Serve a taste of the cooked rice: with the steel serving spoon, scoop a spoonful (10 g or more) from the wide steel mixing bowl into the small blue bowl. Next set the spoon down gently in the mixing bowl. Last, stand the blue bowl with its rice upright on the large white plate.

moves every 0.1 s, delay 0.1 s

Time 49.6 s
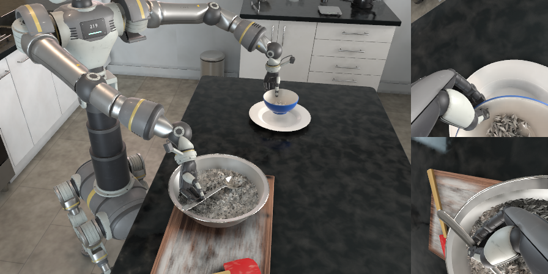C535 R497683443562518424461592490003t513531603i518548605m503545603r490543601l477544592e413631509 L581697621512581443503442418000t512467603i518456605m502456604r489458602l476459592e508617653

Rt499488501i500512500m500513502r500514501l499517500
Rt500488501i500510500m500512501r500515501l500517500
Rt500488501i500509501m500512501l500514500
Rt500489500i500509500m501511500r500511501l501510500
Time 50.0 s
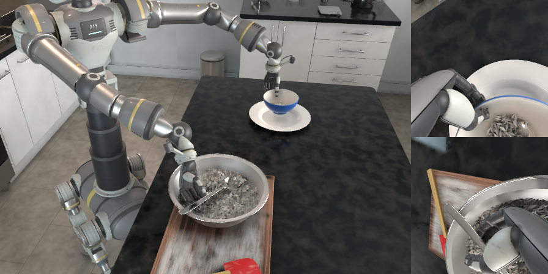C535 R497683443562518424461592490032t513517604i518562605m503561605r489560602l477562592e413631509 L581697621512581443503442418000t512467603i518456605m502456604r489458602l476459592e508617653

Rt500493500r500509500l501507500
Rl500505500
Rt500499500
Rr500501500
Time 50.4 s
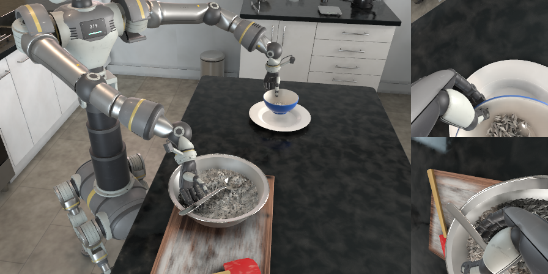C535 R497683443562518424461592490046t513510604i518568605m504568605r489569602l477570592e413631509 L581697621512581443503442418000t512467603i518456605m502456604r489458602l476459592e508617653

hold
hold
hold
hold
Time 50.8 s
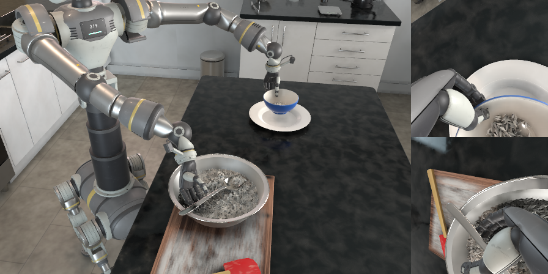C535 R497683443562518424461592490046t512510604i518568605m504568605r489569602l477570592e413631509 L581697621512581443503442418000t512467603i518456605m502456604r489458602l476459592e508617653

hold
Lm502509496r501504498
hold
hold
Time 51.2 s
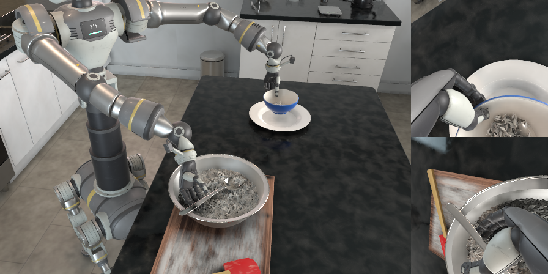C535 R497683443562518424461592490046t512510604i518568605m504568605r489569602l477570592e413631509 L581697621512581443503442418000t512467603i518456605m504456605r489458602l476459592e508617653

Lt500469482m500507497
hold
R499500501
R499500503
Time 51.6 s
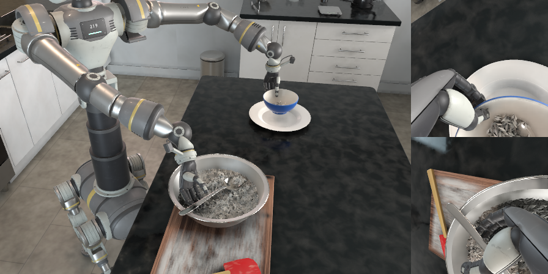C535 R497683443562518424461592490046t512510604i518568605m504568605r489569602l477570592e413631509 L581697621512581443503442418000t512467603i518456605m503455605r489458602l476459592e508617653

R499499507
R498498510
R497495510
R496491510
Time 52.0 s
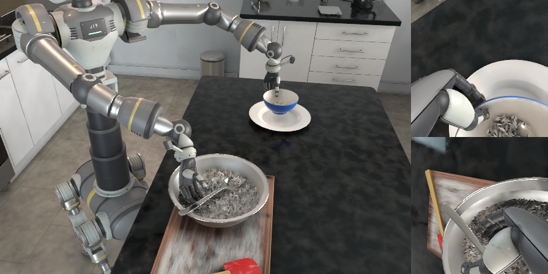C535 R497682447562518424461592490046t512510604i518568605m504568605r489569602l477570592e410630505 L581697621512581443503442418000t512467603i518456605m503455605r489458602l476459592e508617653

R495485510 L500501501499499500500
R494480509 L500505501499499501500
R494475508 L501510501499500502500
R493474508 L502514502500500503500e506507486
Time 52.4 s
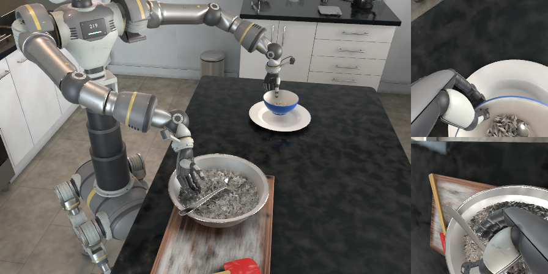C535 R494674451562518424461592490046t512510604i518568605m504568605r489569602l477570592e405625499 L581700621511581443504442419000t512467603i518456605m503455605r489458602l476459592e509619652

R492471509 L502515502500499503500e507507484
R491468510 L502513501499499502500e505508487
R489465513 L500510501t501469483m501508497
R488464514 L500508501
